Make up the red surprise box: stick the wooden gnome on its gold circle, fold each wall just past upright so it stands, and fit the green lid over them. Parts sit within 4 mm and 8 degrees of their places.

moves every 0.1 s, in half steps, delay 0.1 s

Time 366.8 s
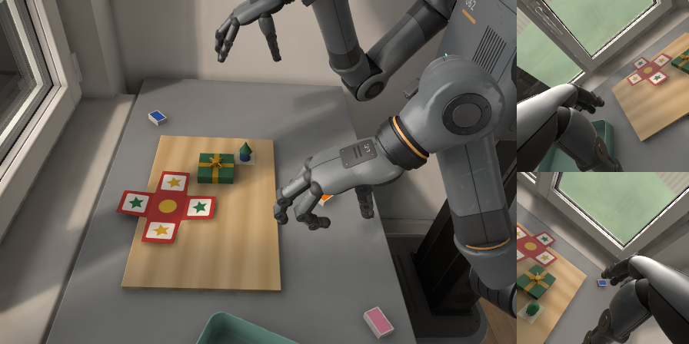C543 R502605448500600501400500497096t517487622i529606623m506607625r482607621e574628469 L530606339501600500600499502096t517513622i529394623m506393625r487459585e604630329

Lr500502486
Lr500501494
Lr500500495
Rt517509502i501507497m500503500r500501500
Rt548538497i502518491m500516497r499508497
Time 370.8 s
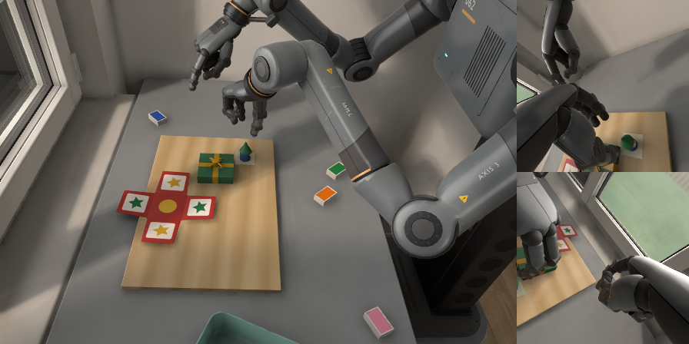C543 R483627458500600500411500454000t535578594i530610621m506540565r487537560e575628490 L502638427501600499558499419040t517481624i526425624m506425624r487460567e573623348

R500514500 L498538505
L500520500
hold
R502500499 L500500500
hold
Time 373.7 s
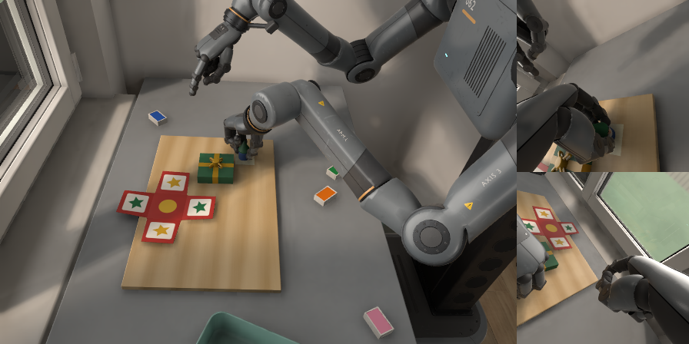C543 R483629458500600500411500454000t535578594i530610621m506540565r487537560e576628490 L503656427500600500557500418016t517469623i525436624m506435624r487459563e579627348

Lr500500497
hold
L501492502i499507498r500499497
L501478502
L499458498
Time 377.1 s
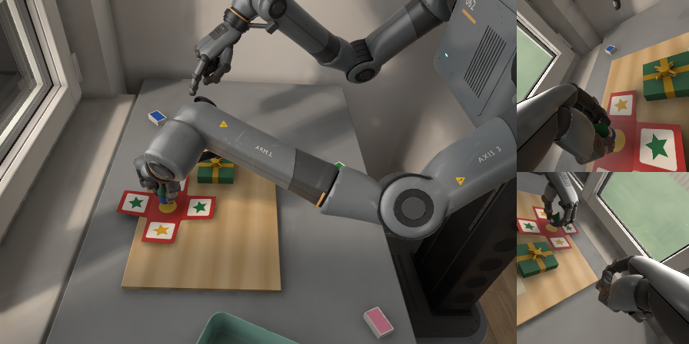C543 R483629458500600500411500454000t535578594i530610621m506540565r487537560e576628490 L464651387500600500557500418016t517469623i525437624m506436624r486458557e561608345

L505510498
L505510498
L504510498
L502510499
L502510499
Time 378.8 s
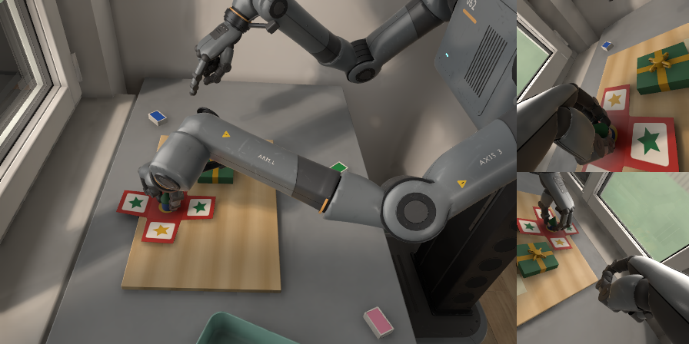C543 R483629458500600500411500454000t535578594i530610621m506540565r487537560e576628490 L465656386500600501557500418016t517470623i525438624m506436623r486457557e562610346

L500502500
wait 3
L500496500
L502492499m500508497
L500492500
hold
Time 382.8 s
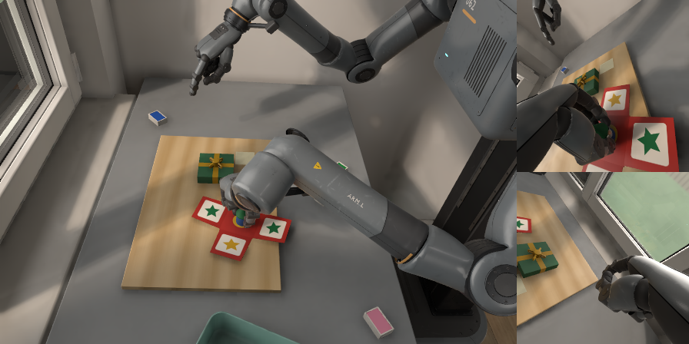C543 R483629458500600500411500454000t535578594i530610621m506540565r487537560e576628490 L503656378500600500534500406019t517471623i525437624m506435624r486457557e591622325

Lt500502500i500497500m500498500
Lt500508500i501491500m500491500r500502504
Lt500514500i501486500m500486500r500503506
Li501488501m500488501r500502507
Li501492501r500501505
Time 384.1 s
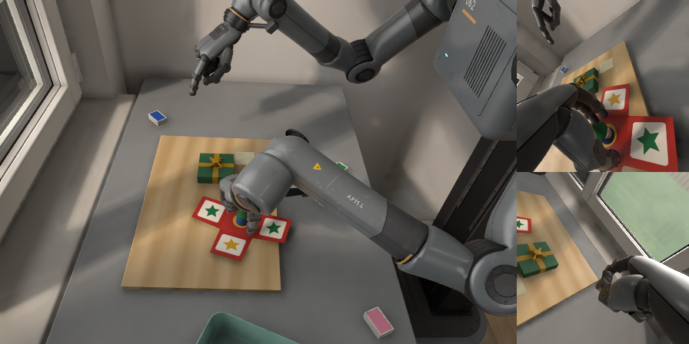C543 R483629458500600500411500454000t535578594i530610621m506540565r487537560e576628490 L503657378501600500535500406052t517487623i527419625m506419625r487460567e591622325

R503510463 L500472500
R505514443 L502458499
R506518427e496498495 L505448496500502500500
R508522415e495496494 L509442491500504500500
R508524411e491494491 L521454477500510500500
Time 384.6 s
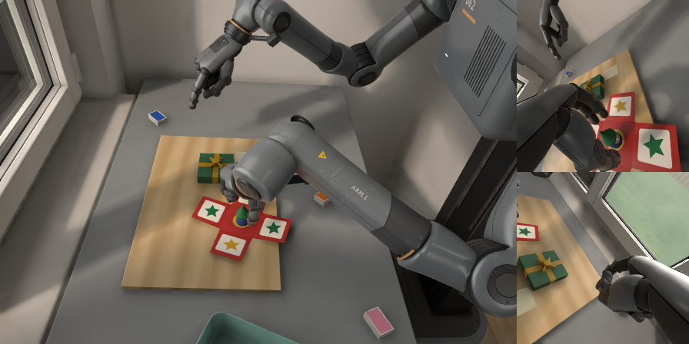C543 R484632446500600500411500454000t535578594i530610621m506540565r487537560e576629487 L504648378500600500534500406052t517488623i527419625m506419625r487460567e589620324

R509524408e488494488 L535476462500518500500
R509524408e482490490 L548496450500524500500
R508524406e480488485 L550500446500526500500
R509524408e476484485 L549500447500526500500
R509524408e473480484 L548502450499526498500
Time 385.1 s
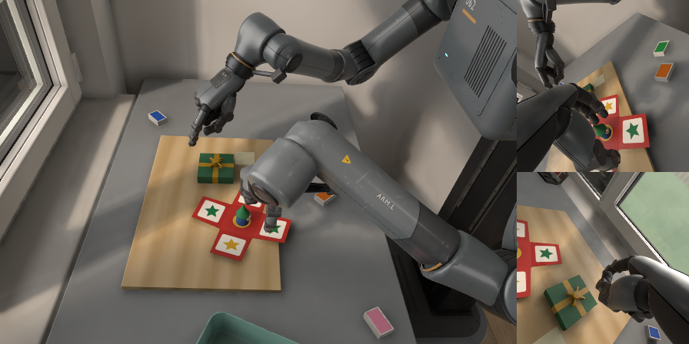C543 R486639421500600501411501454000t535578594i530610621m506540565r487537560e571626484 L513642368499600500518500402052t517488623i527419625m506419625r487460567e595617317

R508522415e471476485 L543502454499524498500
R506520427e475478483 L535502462499520498500
R505516443e478480486 L526500471500514500500
R504510461e484484490 L518500481500510500500
R503504479e491490495 L510500489
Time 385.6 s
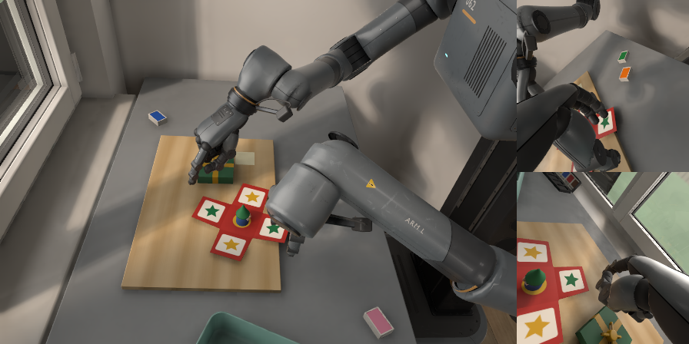C543 R488645400500600500411501454000t535578594i530610621m506540565r487537560e564620479 L524642356499600501498501400052t517488623i527419625m506419625r487460567e603614312

R502502490
L502500499
hold
hold
Lt504498501i500496500m500499500
Lt530482499i502481498m500489501r500501507
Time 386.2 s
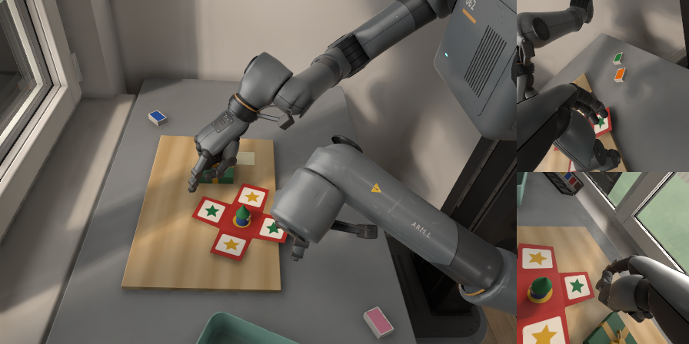C543 R489645397500600500411500454000t535578594i530610621m506540565r487537560e563619478 L525642355500600500496500400052t517488623i527419625m506419625r487460567e604614311

Lt551459487i504460489m500465500r500491533
Lt548439469i505453481m500445489r497450552
Lt518432456i504460476m500445477r492407529
Lt488445462i502479484m500464477r492408495
Lt482470479i501491491
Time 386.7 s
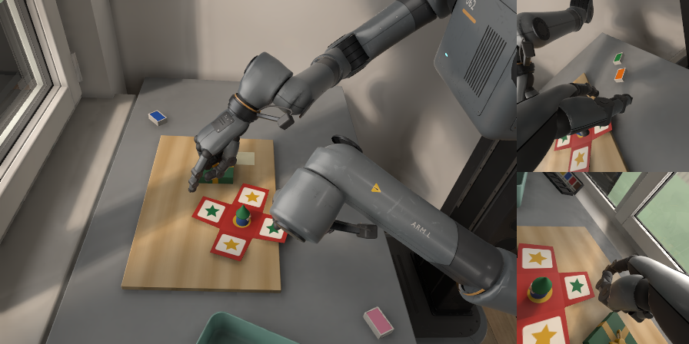C543 R489645397500600500411500454000t535578594i530610621m506540565r487537560e563619478 L525642355500600500496500400045t577428595i532368607m506364616r484412621e604614311

Lt489491495i500498498m500497497r498484489
Lt496503506i499507506m500525517r501505504
Lt494511513i498514513m500580518r505547521
Lt486517516i497525518m500605479r508591500
Lt478518513m500578443r507590454
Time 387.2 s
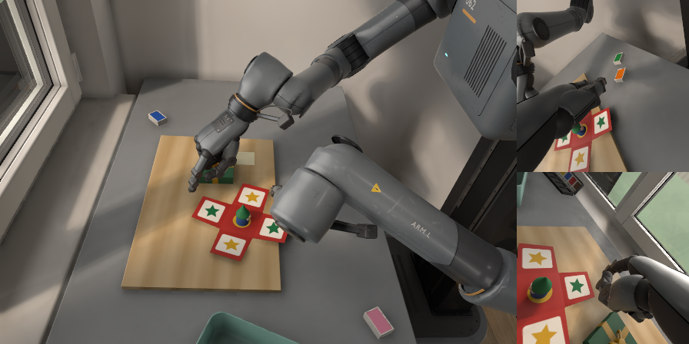C543 R489645397500600500411500454000t535578594i530610621m506540565r487537560e563619478 L525642355500600500496500400012t558403582i532367606m506382623r480374612e604614311

Lt482514508r504554443
Lt490506501i499508503r500513463
Lt497504501m500500493
Lt499502500r500499494
R498504501 L500506500
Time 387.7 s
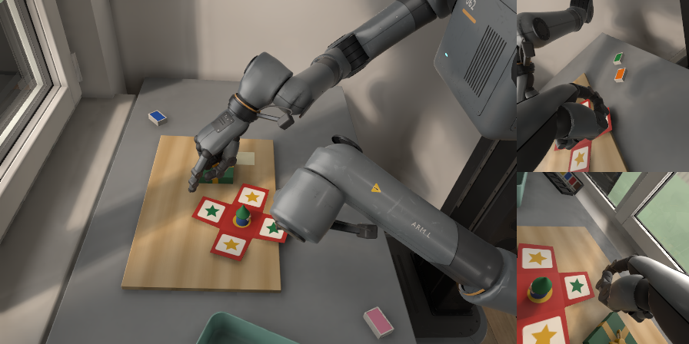C543 R489645397500600500411500454000t535578594i530610621m506540565r487537560e563619478 L525642355500600500496500400000t536421594i530389620m506460566r487464564e604614311

R496512502 L500516500r500499496
R495524502500498500500 L500532500
R494536501e501502506 L498546501
R492542501e498498510 L498554501497502499500
R493542503e498496510 L500556500
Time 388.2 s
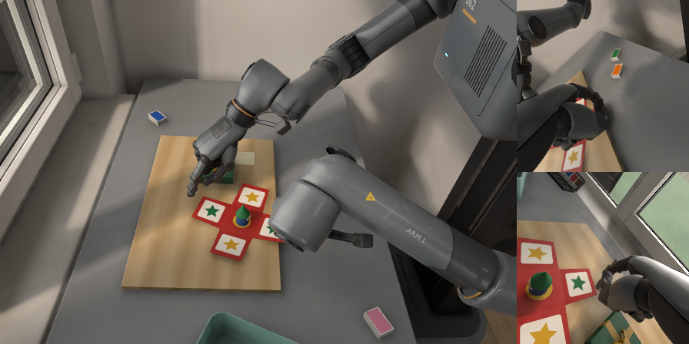C543 R487652397500600500412500453000t535578594i530610621m506540565r487537560e563619479 L525650355500600500496500400000t536423594i530390620m506460565r487463559e605616312

R496536502e500498509 L501548502
R500526500 L501534502
R500514500 L500518500
hold
R501506502 L500502500
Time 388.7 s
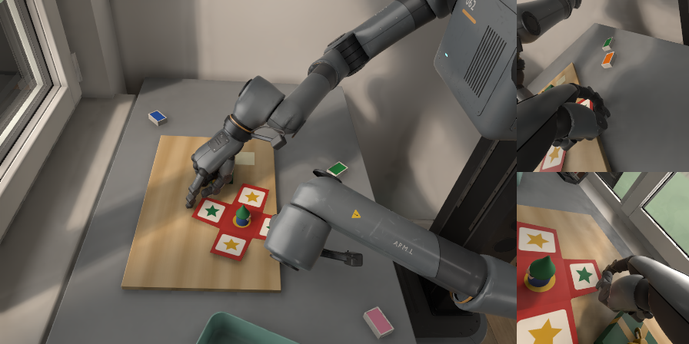C543 R486658397500600500412500453000t535578594i530610621m506540565r487537560e563619480 L525659355500600499495499400000t536423594i530390620m506460565r487463559e606618314

hold
R500506500502498499500
hold
Ri500500499
hold
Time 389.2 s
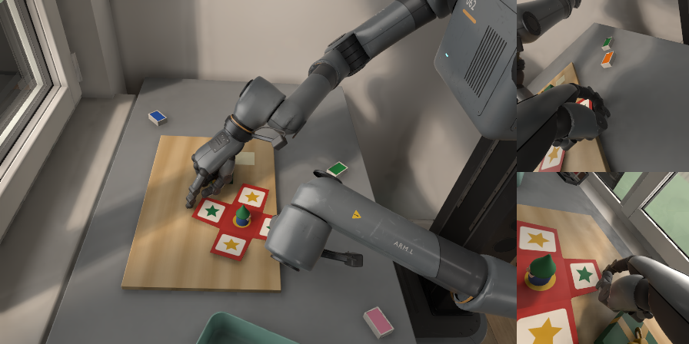C543 R486658398499600500412499452000t535578594i530611621m506540565r487537560e563619480 L525659355500600499495499400000t536423594i530390620m506460565r487463559e606618314

R500504500i500499500
L498502501
Ri500498501
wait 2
R504500500i500498501 L497500499500498500500
R508498499 L496500500
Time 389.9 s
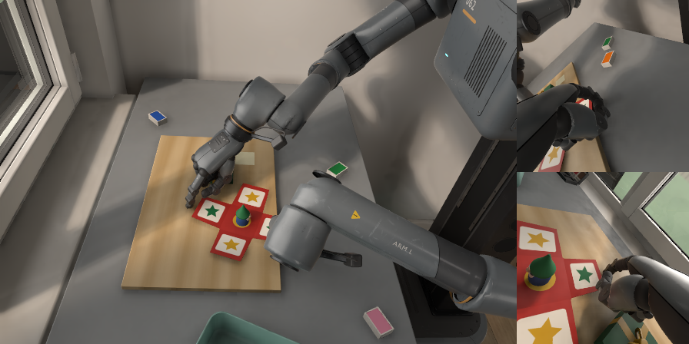C543 R486658398499600500412499452000t535578594i530611620m506540565r487537560e563619480 L525660355500600499495499400000t536423594i530390620m506460565r487463559e606618314

R510498498 L493500503
R510498498501500497500i500498501 L493500503501500502500
R508496499498500490500 L495500502504500509500
R504494498494500481500 L496500502506500519500
R500490500491500471500 L500500500508500527500
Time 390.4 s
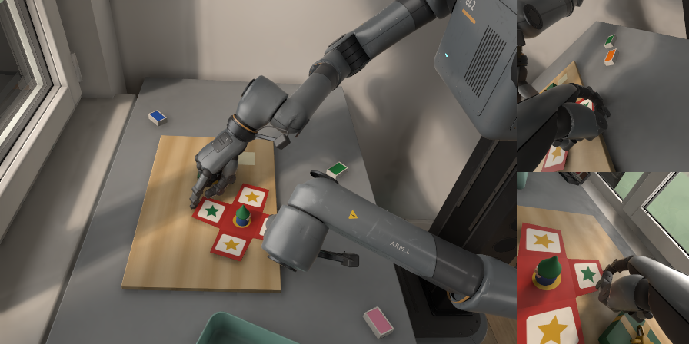C543 R488657397502600499412502453000t535578594i530610621m506540565r487537560e563619480 L523660356497600501496500400000t536423594i530390620m506460565r487463559e606618314

R498490501491500465500 L502502499510500533500
R496490502491500465500e468464493 L502500499512500536500i500500501
R496490500491500465500e465458496 L502498499509500535500
R495488502490500463500i500497501e472462486 L500494500506500524500
R496486502488500464500e475464483 L496490502503500512500
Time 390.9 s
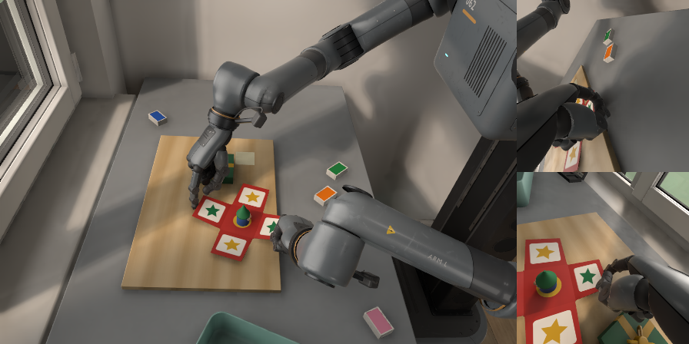C543 R489654397531594491415523452000t535578594i530611620m506540565r487537560e557612478 L522659356468594509495508400000t536423594i530390621m506460565r487463559e619622316

R498480501489500466500i500497501e474458486 L492484501
R498472501490500469500e477462484 L492480501
R506470499494500481500e485480491 L488476503
R514472496497500493500 L485474507i500499500
R520474495499500498500i500501500 L481474506
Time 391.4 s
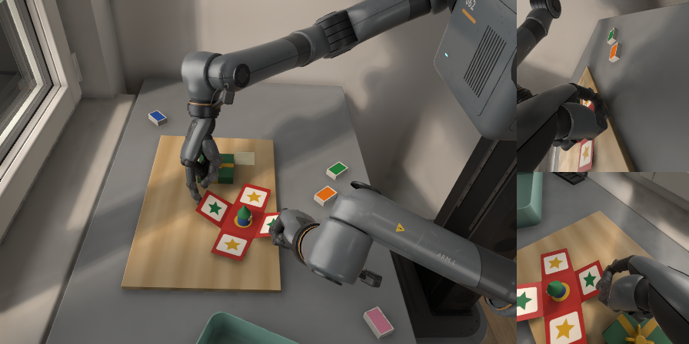C543 R490648397557581483425542449000t535578594i529608621m506540565r487537560e551604474 L520655356463592511494509401000t536423594i529390621m506460565r487463559e619622316

R522478495 L479478507i500499499
R514486496 L486488504i500500499
R505496498
Ri500501500
hold
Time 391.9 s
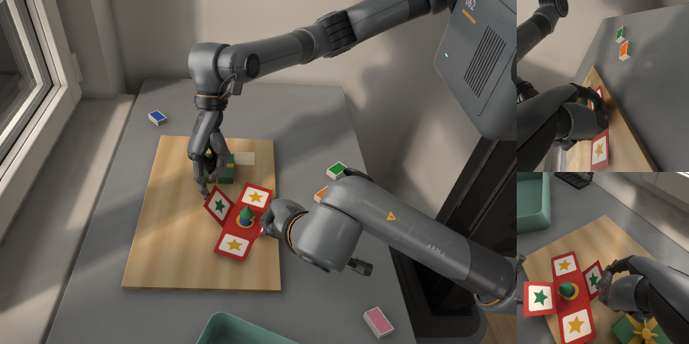C543 R493644396557580482425542449000t535578594i529609621m506540565r487537560e552605476 L516650358464593511494509401000t536423594i530390620m506460565r487463559e615621315

hold
hold
L501500502
hold
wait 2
R517498494 L499496503500498500500
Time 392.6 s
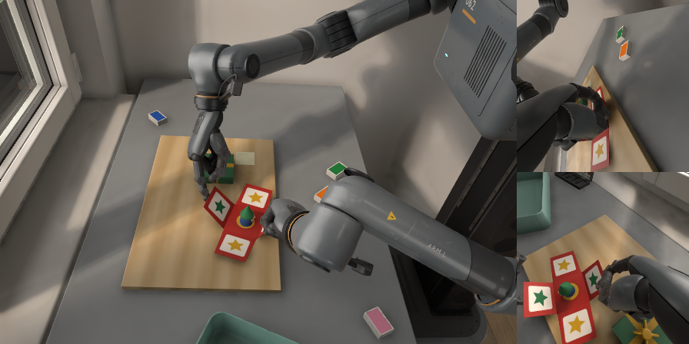C543 R493644395557580482425542449000t535578594i530611621m506540565r487537560e552605476 L516650358463592511494509401000t536423594i530390620m506460565r487463559e615621315

R532494488500498500500 L495492504
R536492488i500501499 L488492508
R531494490i500499500 L477494508
R525498493 L473496508
R524500494i500499500 L475500507
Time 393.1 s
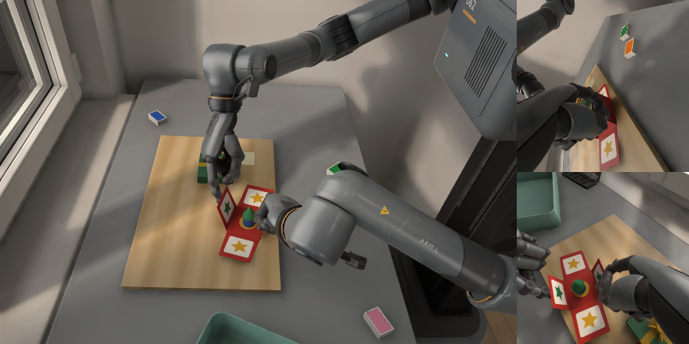C543 R501643393557580483425542448000t535578594i530611621m506540565r487537560e554608478 L513649359463592510495509401000t536423594i530390620m506460565r487463559e612621316

R524502494 L479502507
R521504493 L481502506i500501501
R514502496 L486504504
R507502497 L492502501
R504502498
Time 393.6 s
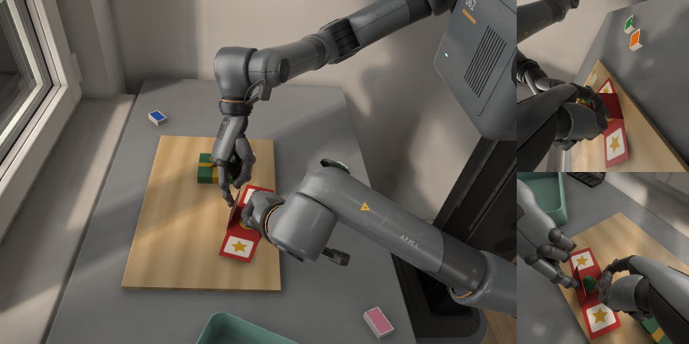C543 R506643392557580483425542448000t535578594i530610620m506540565r487537560e556610480 L508650361464593510495509401000t536423594i530390621m506460565r487463559e606621317

hold
R496498502 L506498499
R489498505 L512498497
R481500506 L519500494
R476502506 L524504494
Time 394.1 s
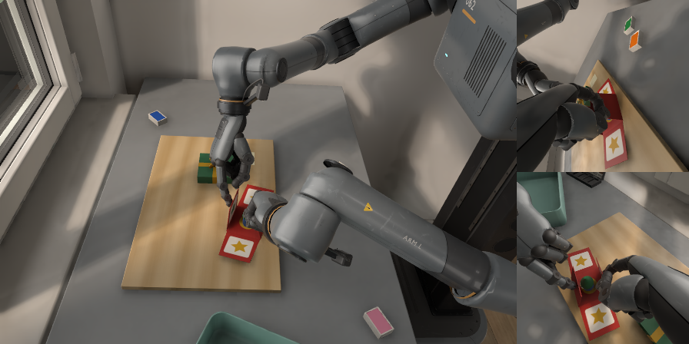C543 R504643392557580483426542448000t535578594i530610620m506540565r487537560e555610479 L509649360463592510495509401000t536423594i529390621m506460565r487463559e607621317

R475506507 L525508493
R473510508 L527512492
R474516510 L527516492
R475518509 L526516490499500498500
R483512506501500506500 L533504490499500492500
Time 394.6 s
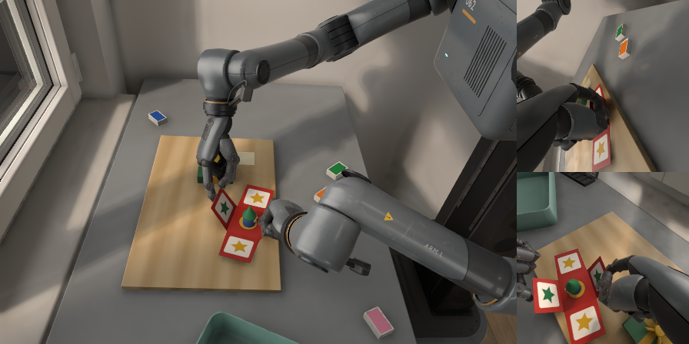C543 R497646394558580483426542448000t535578594i530610620m506540565r487537560e554607477 L517652358463592510495509401000t536423594i529390621m506460565r487463559e615622316

R490502502503500512500 L538490487496498486500
R495500502505500515500 L533484481498488486500
R493498503506500517500 L522486475501478487500
R493500503506500517500 L511490471503470488500
R492498501506500517500 L502492471504468489500
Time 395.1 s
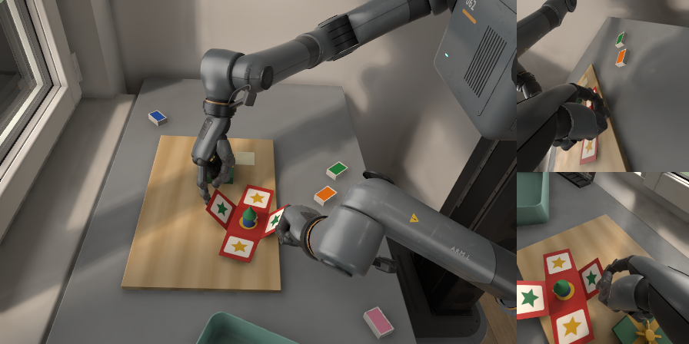C543 R494647395548587486421535449000t535578594i530610620m506540565r487537560e554608478 L524650353473596506507508401000t536423594i529390621m506460565r487463559e621619313

R493498503506500517500 L498492472503466492500
R493500503506500517500 L498492472501466493500
R493500503505502515500 L500494471503466492500e519506507
R496498506505502515500 L498492470503466492500e515506509
R509496516506506517500 L497494473503468492500
